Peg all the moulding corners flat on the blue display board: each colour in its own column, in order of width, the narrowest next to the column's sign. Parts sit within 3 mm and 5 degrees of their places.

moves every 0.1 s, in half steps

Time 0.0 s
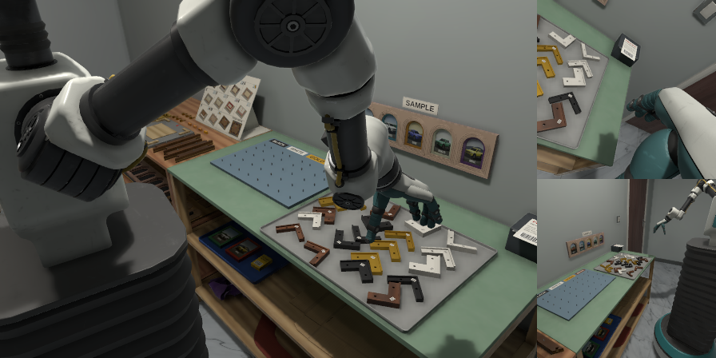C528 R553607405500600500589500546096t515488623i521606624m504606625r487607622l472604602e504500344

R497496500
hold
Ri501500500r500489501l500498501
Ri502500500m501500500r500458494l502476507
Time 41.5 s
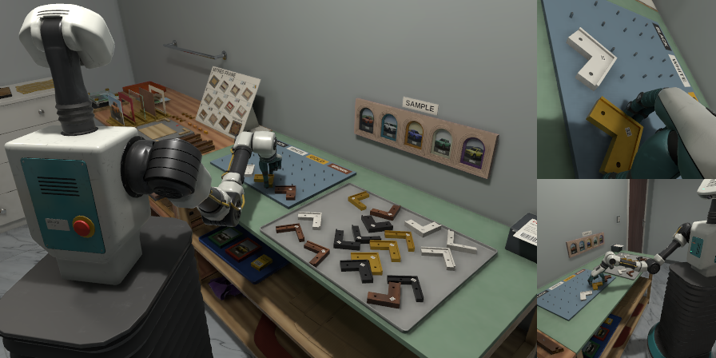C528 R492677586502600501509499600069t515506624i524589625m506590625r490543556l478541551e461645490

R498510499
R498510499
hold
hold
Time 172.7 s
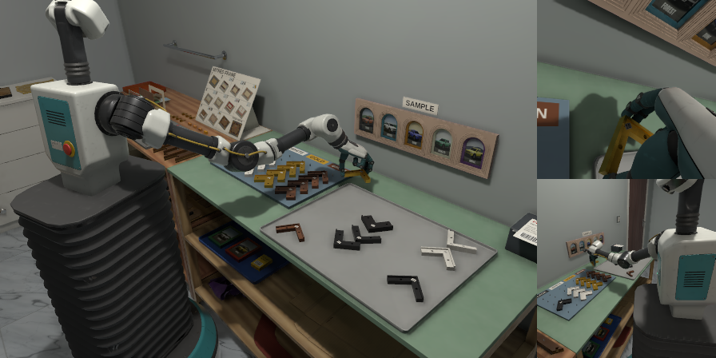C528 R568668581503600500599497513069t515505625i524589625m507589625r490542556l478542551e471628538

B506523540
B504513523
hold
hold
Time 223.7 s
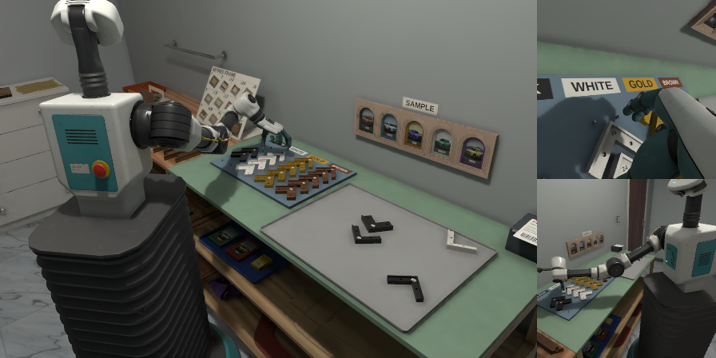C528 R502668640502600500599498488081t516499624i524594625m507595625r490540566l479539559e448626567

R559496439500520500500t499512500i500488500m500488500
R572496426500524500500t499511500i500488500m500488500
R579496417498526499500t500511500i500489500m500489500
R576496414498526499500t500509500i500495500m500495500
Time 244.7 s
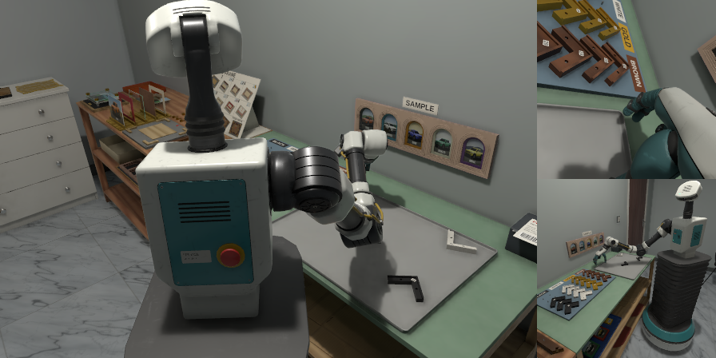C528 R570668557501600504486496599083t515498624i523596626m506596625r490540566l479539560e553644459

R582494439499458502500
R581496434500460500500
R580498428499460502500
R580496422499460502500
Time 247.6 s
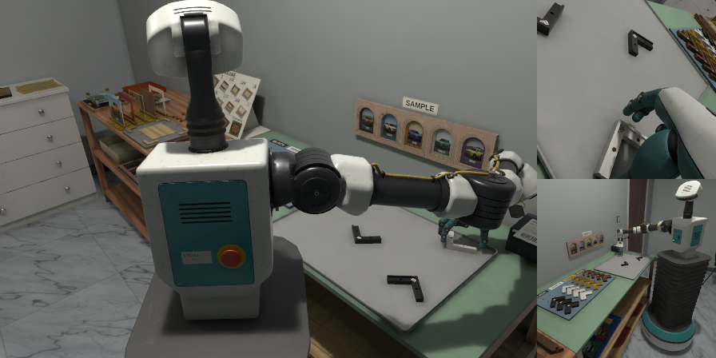C528 R626675478497600502409497540083t515498624i523596626m506596625r490540566l479539560e597602419

R494514498
R495514496
R495510496t500505500i500496500m500495500
R497504498
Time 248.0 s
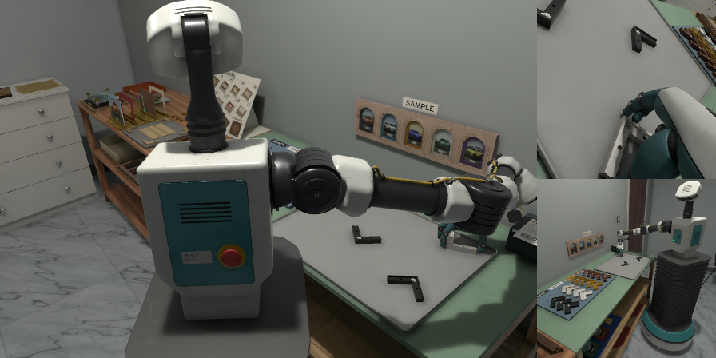C528 R626678478498600502409497540077t515501625i523594626m506593625r490540566l479539560e596606419

R497500498t500504500i500496500m500495500
Rt500504500i500496500m500495500
Rt500504500i500496500m500499500
Rt500499500i501500500
Rt500513500i500495500m500494499r500500498l500500499
Rt501527498i499488500m500487498r500500497l500500497
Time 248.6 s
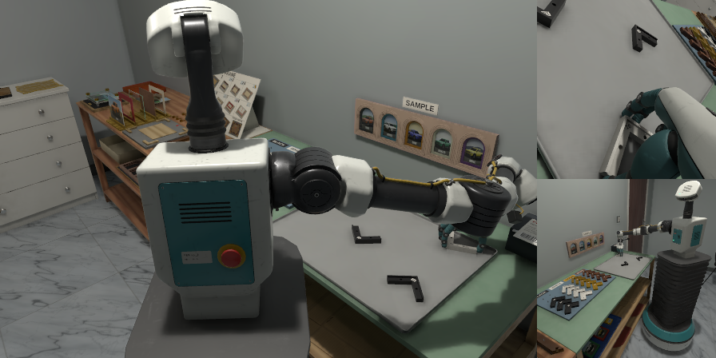C528 R626679478498600501409497540072t515503624i524590625m506590625r490540566l479539559e596607420

Rt502537495i499483500m500482498
Ri499483500r500500497l501500497
Rt502537494i499481499m500480497r500500497
Rr500500497l501501498
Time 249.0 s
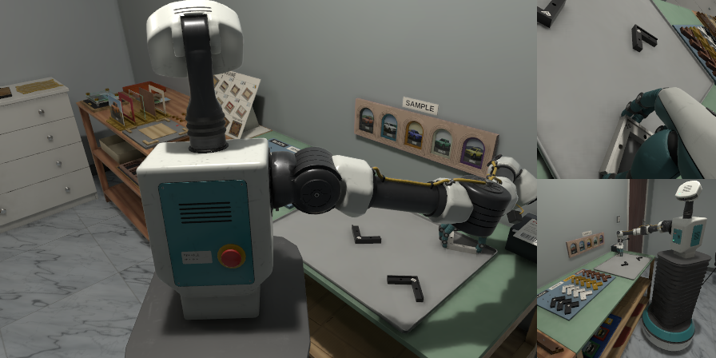C528 R626679478498600501409497540069t515505624i524589626m507589625r491540562l479539556e596607420

Rr500500497l500500498
R494496495
Rr500500497l500500498
R494496495
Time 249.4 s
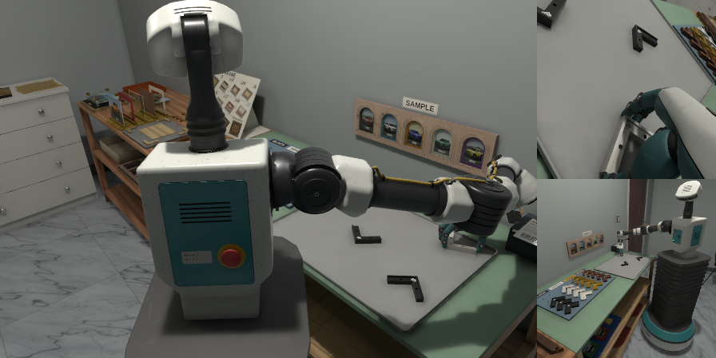C528 R626679478498600501409497540069t515505625i524589625m507589625r491540558l479540553e596606419

hold
Rt503537494r499501499l500501499
hold
R494494498
R494484498m499481497r500501499l500501499
R497468498
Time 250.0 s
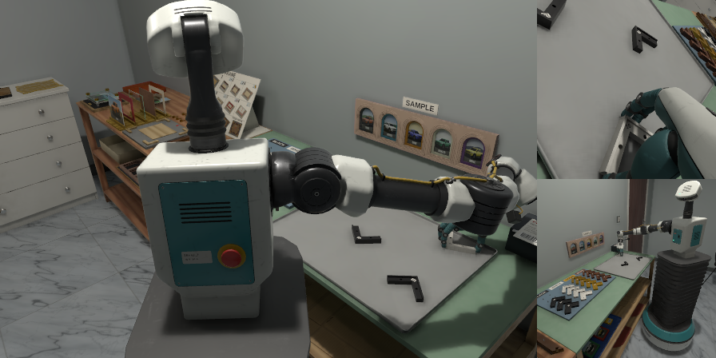C528 R626678478497600501409497540069t516505625i524589625m507589625r490541557l478541552e596605419

R498448496
R496436495t503537494r500502499
R495452496
hold
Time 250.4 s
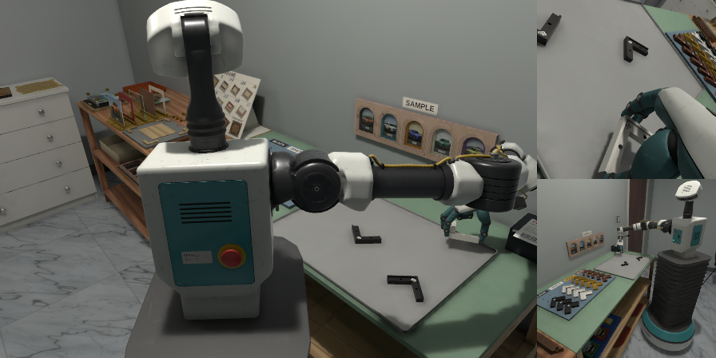C528 R626668478498600501408498540069t516505625i524589625m506589625r490543556l478541551e598593418

hold
hold
R495494496
B501501499
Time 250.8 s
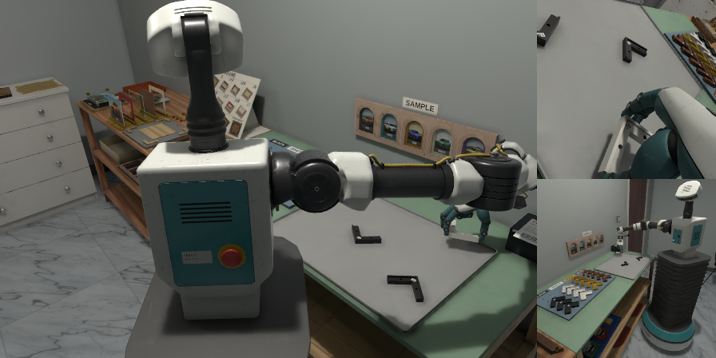C528 R626668478497600502409497540069t516505625i524589625m506589625r490543556l478541551e598593418

B504505498
B508511496
B512517494
B517523491
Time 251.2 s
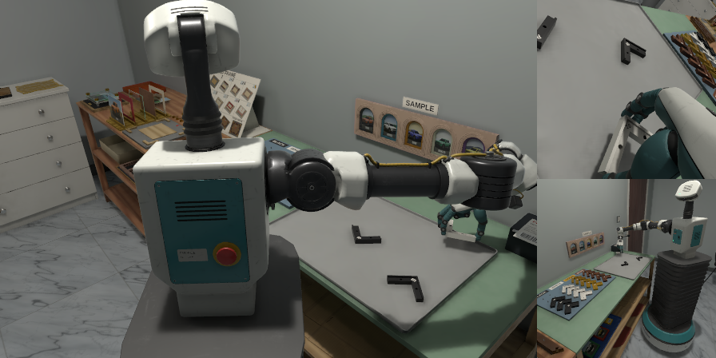C528 R623668479497600502409497541069t516505625i524589625m506589625r490543556l478541551e595592420

B521528489
B525533487
B529538486
B532542484
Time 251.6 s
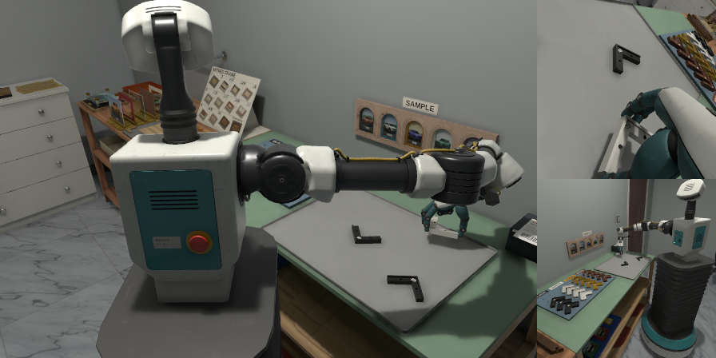C528 R613668484498600502410497544069t516505625i524589625m506589625r490543556l478541551e582592426

B535546482
B538550481
B540553480
B543556478
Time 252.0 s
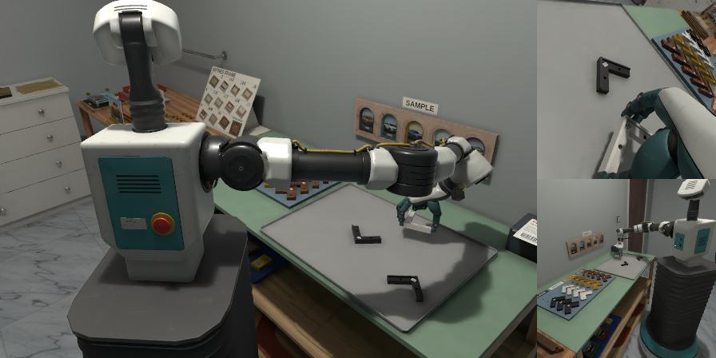C528 R597668493498600502413497549069t516505625i524589625m506589625r490543556l478541551e563592436

B544557478
R495496496 B546559477
B547560477
B547561476
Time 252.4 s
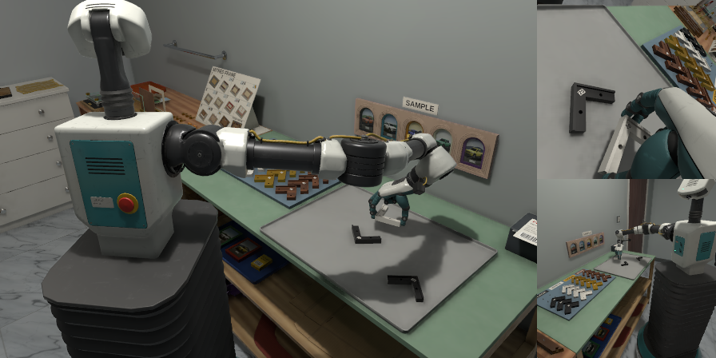C528 R579668503498600502417497555069t516505625i524589625m506589625r490543556l478541551e542593449

B546561477
B545559477
B545559477
B544557477
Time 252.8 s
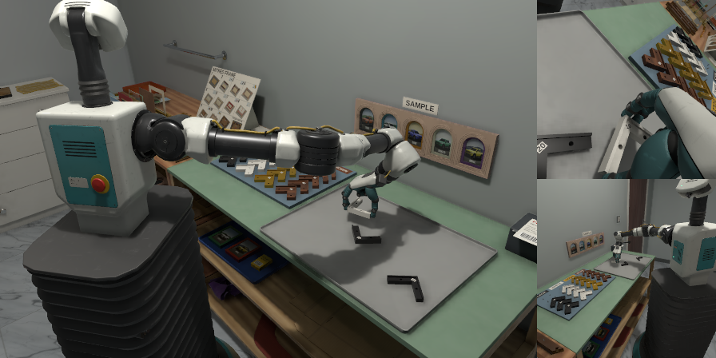C528 R561668516498600502420497560069t516505625i524589625m506589625r490543556l478541551e520593464

Rt501537494i498481499 B543555478
B540552480
B537548482
B533544483
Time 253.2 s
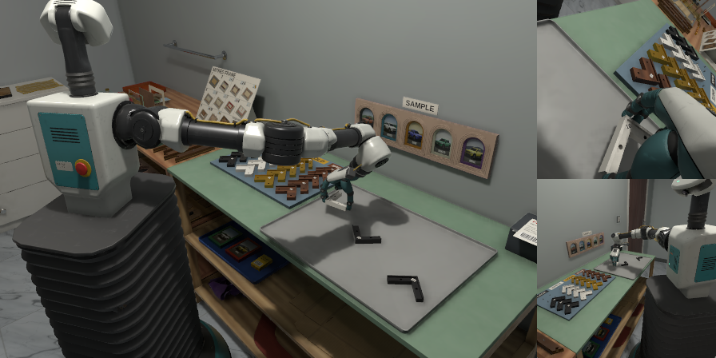C528 R546668528498600502424497565069t516505625i523589625m506589625r490543556l478541551e502593478

B531540484
B527536486
B523530488
B519526490
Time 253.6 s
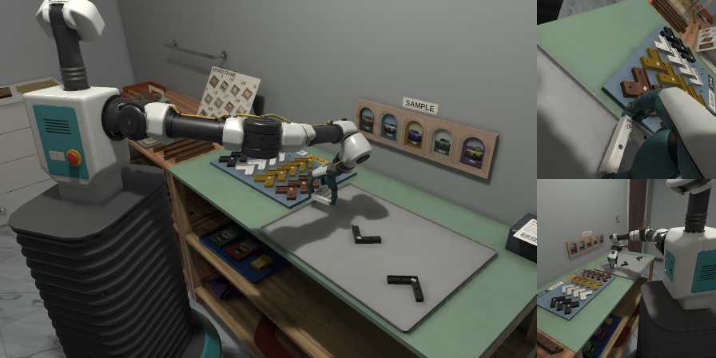C528 R536668537498600502427497568069t516505625i523589625m506589625r490543556l478541551e490593489

B515520493
B511514495
B506508497
hold
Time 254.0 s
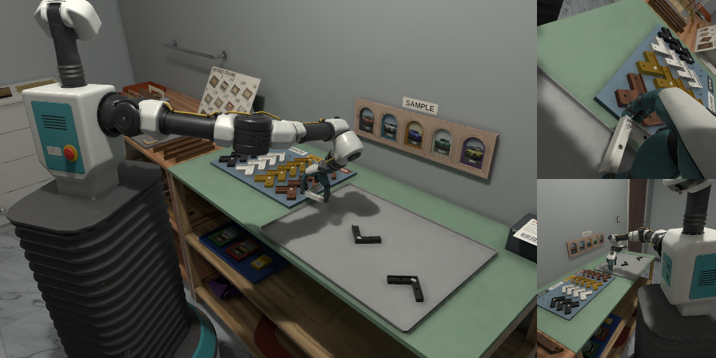C528 R532668541498600502428497569069t516505625i523589625m506589625r490543556l478541551e485593494

hold
hold
hold
hold
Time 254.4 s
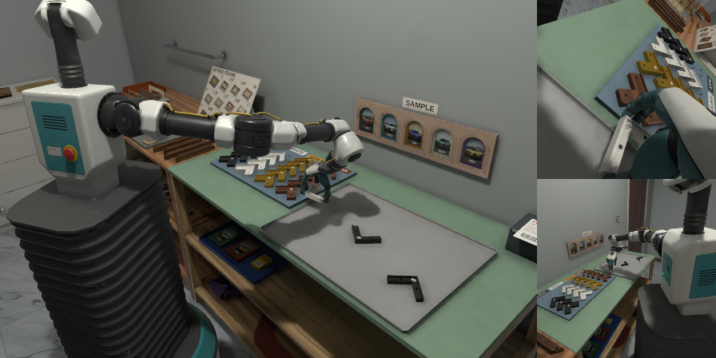C528 R532668540498600502428497569069t516505625i523589625m506589625r490543556l478541551e485593494

R495494519500508500500
R500494540500518500500
R504494564500530500500
R509494580500538500500
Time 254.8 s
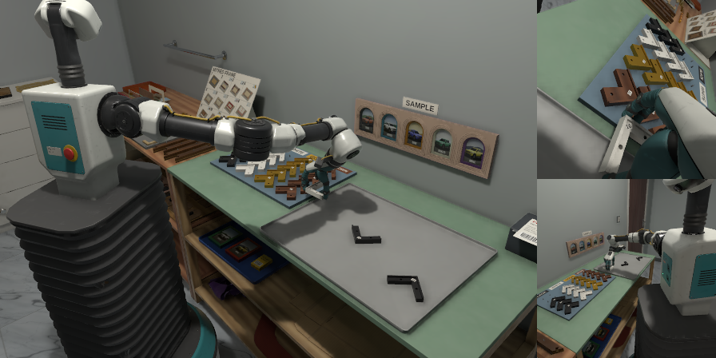C528 R533668548498600502436497577069t516505625i523589625m506589625r490543556l478541551e485597494

R510496589501540498500
R509496590501540498500
R507496589500540500500
R509496587500540500500
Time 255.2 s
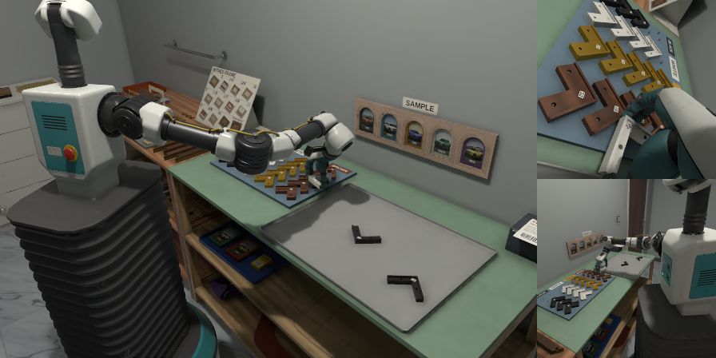C528 R535668566498600502461497592069t516505625i523589625m506589625r490543556l478541551e484608499

R507498586500540497500
R504498584500542497500
R499496583501542498500
R498496579501542498500
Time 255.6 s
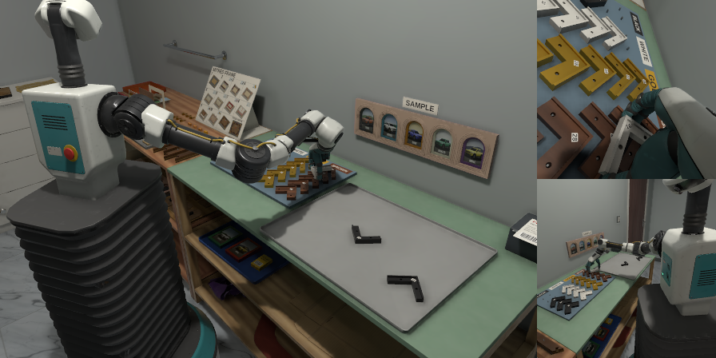C528 R537668583499600502488498599069t516505625i523589625m506589625r490543556l478541551e481618507

R496498575501540498500
R492498572500540500500
R489496570500540500500t500537494m500481497
R488496569500542497500
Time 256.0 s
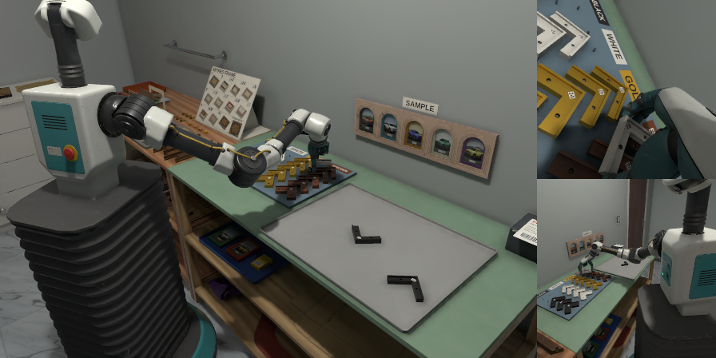C528 R536668599500600502517498599069t515505625i523589625m506589625r490543556l478541551e477628518

R484496563500542497500
R481496561501540498500
R479496560501540498500
R479498557498540499500
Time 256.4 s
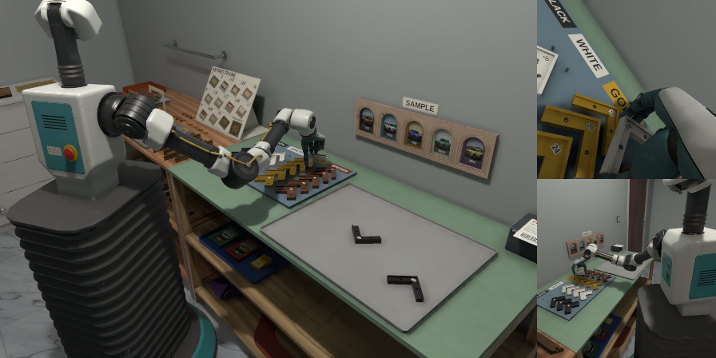C528 R533668612501600503544497590069t514505624i523589625m506589625r490543556l478541551e470637531

R476498555498540499500
R474496553501540498500
R472496549501540498500t503537494
R471496548498540499500
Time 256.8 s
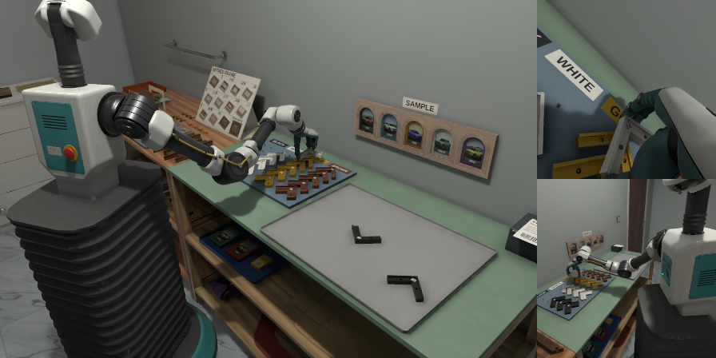C528 R529668623502600503568497573069t514505624i523589625m506589625r490543556l478541551e461641545

R469496550498540499500
R468496548498540499500
R465496546500540497500
R463496545501540498500
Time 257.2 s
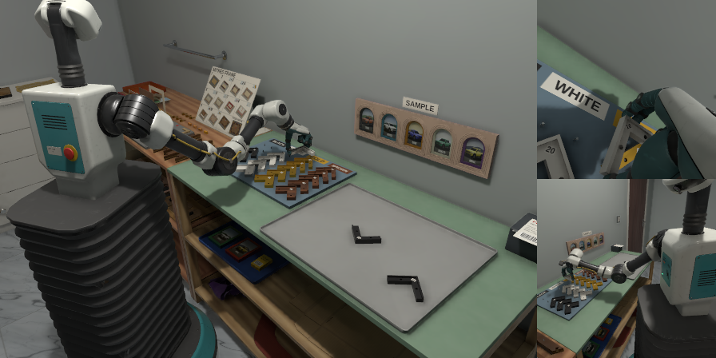C528 R523668633502600501586497551069t514505624i523589625m506589625r490543556l478541551e451641560

R462496544500540500500
R462496544500540500500
R460496542498540499500
R457496540498540499500
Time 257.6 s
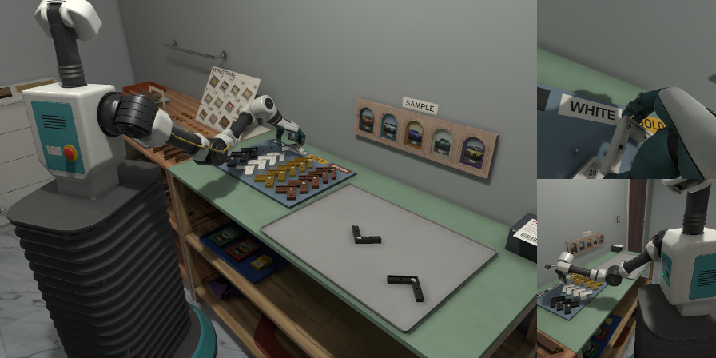C528 R515668642503600501597497525069t514505624i523589625m506589625r490543556l478541551e442636572

R454496537500540500500
R453498535501540498500t504537494
R460502530500534500500
R469508521500524500500
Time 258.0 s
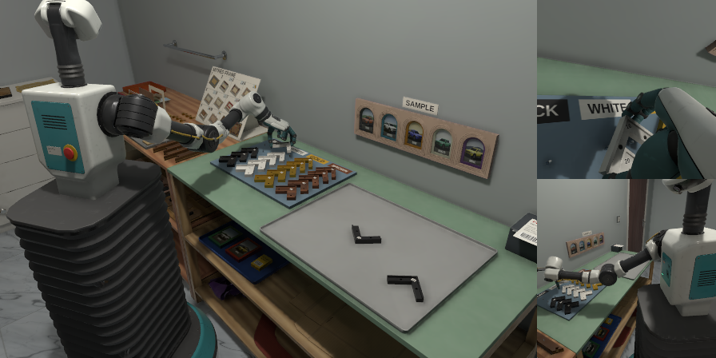C528 R506669650503600500600497498069t516505625i523589625m506589625r490543556l478541551e436628583

R483510509500512500500
R492508501
R497502498500502500500
R497498498
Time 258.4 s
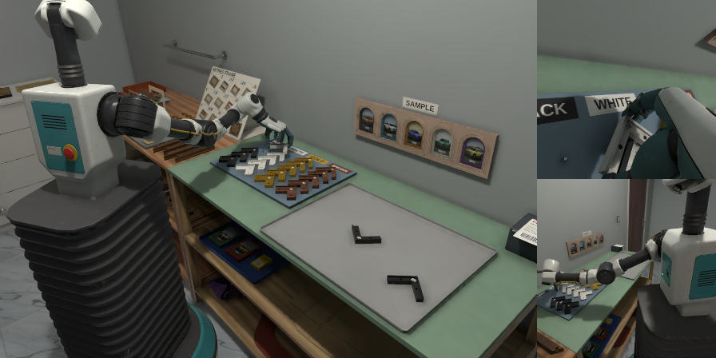C528 R504671651503600499600497492069t516505625i523589625m506589625r490543556l478541551e435626585

hold
hold
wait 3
R500496497
Rt501537494
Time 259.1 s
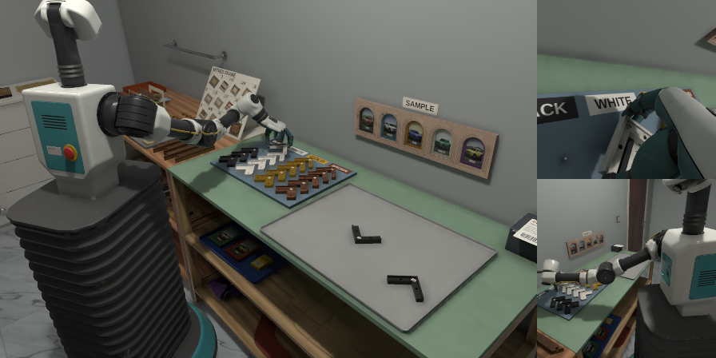C528 R504671651503600499600497492069t516505625i523589625m506589625r490543556l478541551e435625585

R500496497
hold
hold
R513500490497500500500
R528504484497502500500
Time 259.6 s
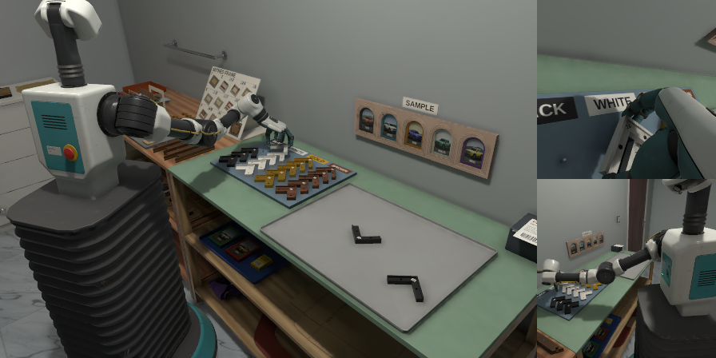C528 R505671651503600499600497492069t516505625i523589625m506589625r490543556l478541551e436625585

R525506484497502500500
R509506492
hold
hold
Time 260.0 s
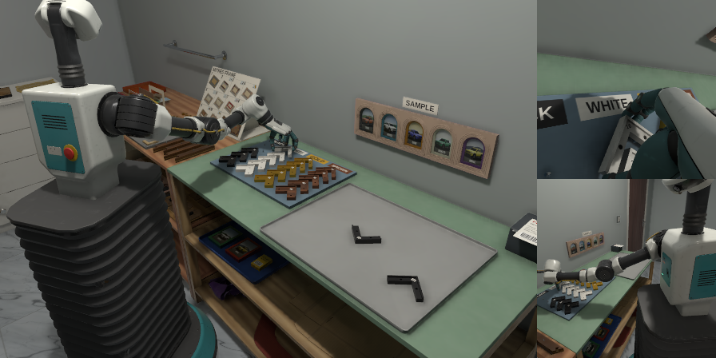C528 R509673649502600497600497491069t516505625i523589625m506589625r490543556l478541551e438623585

hold
hold
hold
R500498497500502500500
R500504497
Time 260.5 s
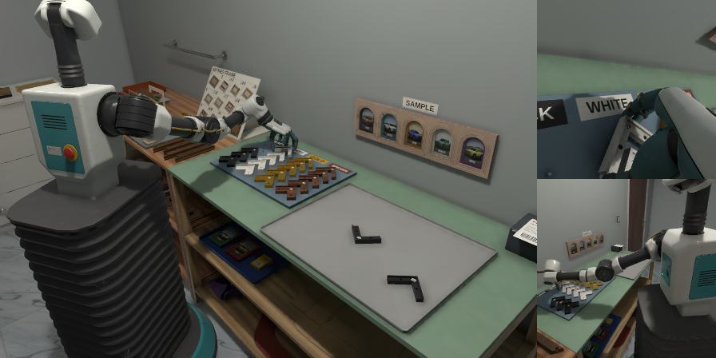C528 R509674649502600497600497490069t516505625i523589625m506589625r490543556l478541551e438623585

R498508496
R497512498
R497512498
R497510498
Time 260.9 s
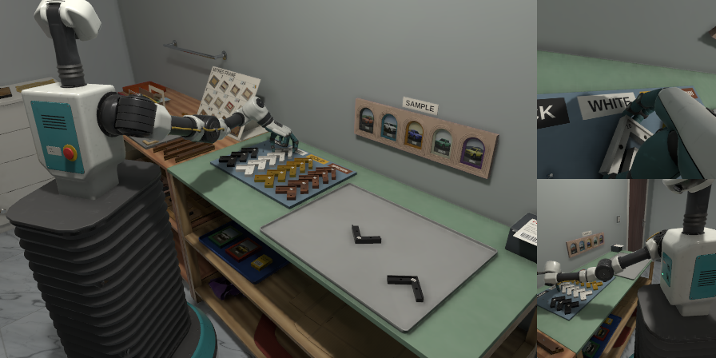C528 R509676649503600498599497490069t515505625i523589625m506589625r490543556l478541551e438622585

hold
hold
hold
R497508498
R498512496
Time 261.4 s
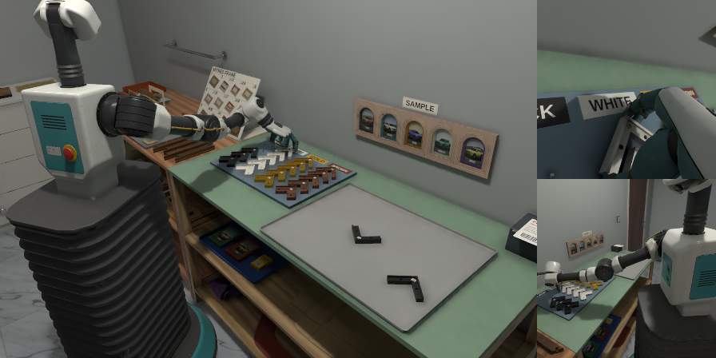C528 R509676649503600498599497490069t515505624i523589625m506589625r490543556l478541551e438621585

R496516495
R496516495
hold
hold
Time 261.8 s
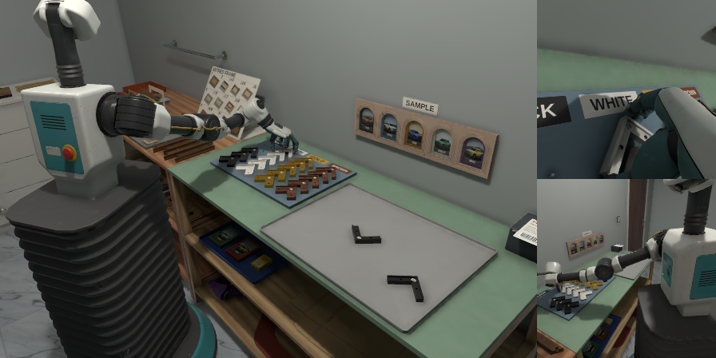C528 R509677649502600498600498490069t515505624i523588625m506589625r490543556l478541551e439621586

R495506496t502528497i499486499m500486498
R495500496t500510500i500495500m500495500
R495498496t500499500i500501500m500501500
Rt500497500i500503500m500503500
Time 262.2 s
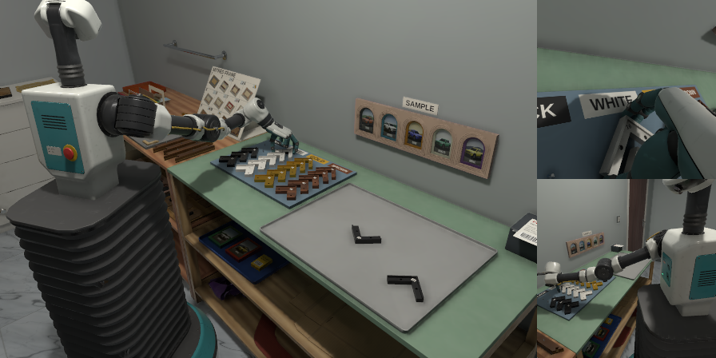C528 R510677649502600498599498490071t514503624i523589625m506590625r490543556l478541551e438621585

R495496496t500496500i500505500m500505500
R495492496t500493500i500508500m500507500r500498504l500500503
R495480496i500504500m500504500l500499503
R497466498t500498500r500498507l501498506
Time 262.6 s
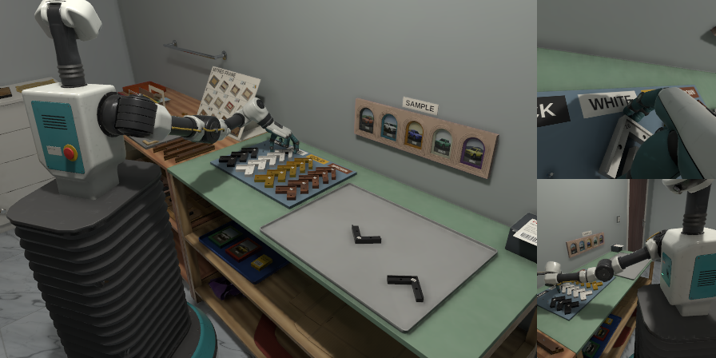C528 R509676649502600497599498490085t514496624i523597625m506596625r490541559l478541553e438623585

R497456498r500500504l500499503
R497454498t501502500r500500504l500500503
R497468498l500500502
Rt500501500r500500502
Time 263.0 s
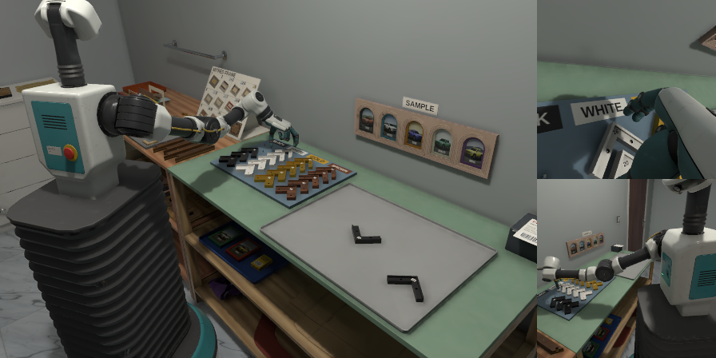C528 R509668649502600498599497490083t515498624i523596625m506596625r490541564l478540558e438623585

Rr500500502
Rl500500501
Rr500499501
R505494486500504500500
R521494466500512500500l501499501
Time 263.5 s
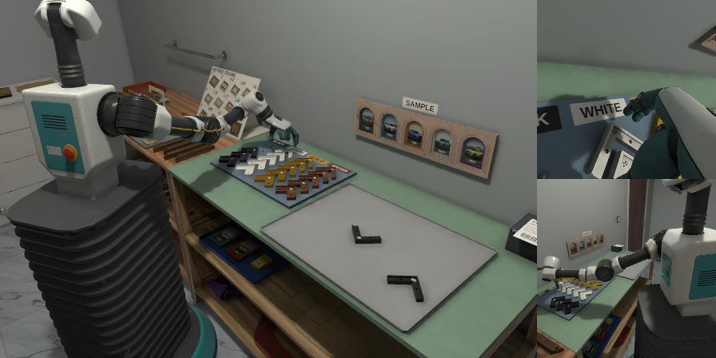C528 R510668648502600497599498489083t515498624i523596625m506596625r490540566l478540559e438623585

R539496439500522500500
R553496415500530500500
R558496401500534500500
R559496397500536500500
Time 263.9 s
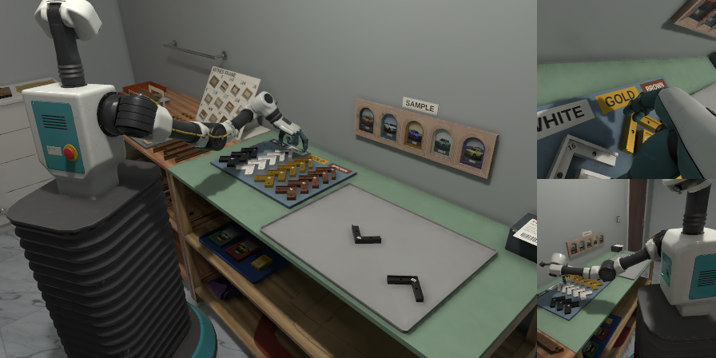C528 R520668633502600497596498471083t515498624i523596625m506596625r490540566l479539560e445628578

R557496393500536500500
R553496395500534500500
R550496392500534500500
R548496391500534500500
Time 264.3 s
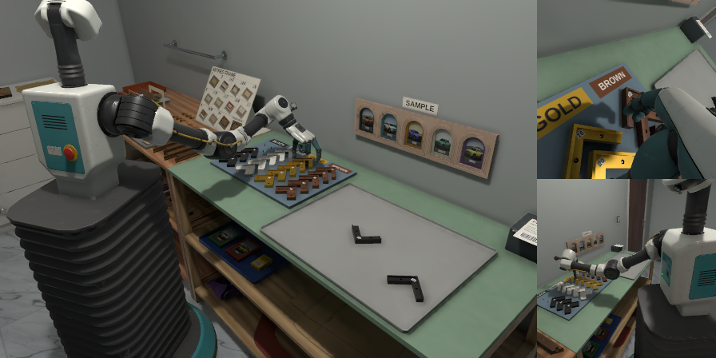C528 R531668611501600498586498448083t515498624i523596625m506596625r490540566l479539560e453632568

R545496388498534499500
R542496389498532499500
R540494389500532500500
R538494385501532498500
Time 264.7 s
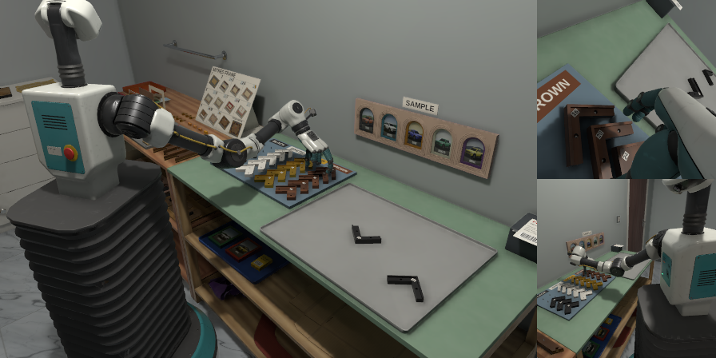C528 R541668589500600497571498430083t515498624i523596625m506596625r490540566l479539560e462634555

R535494386501532498500
R532496383500532500500
R532496383500530500500
R529496384498530499500
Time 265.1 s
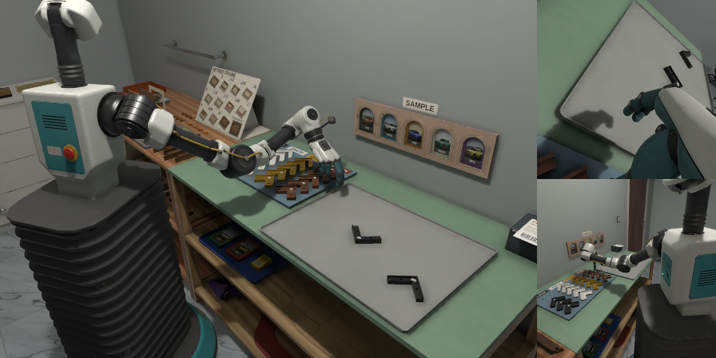C528 R548668565500600498554498416083t515498624i523596625m506596625r490540566l479539560e470634539

R526496384498530499500
R524494383500532500500
R522496383500532500500
R521496380500532500500
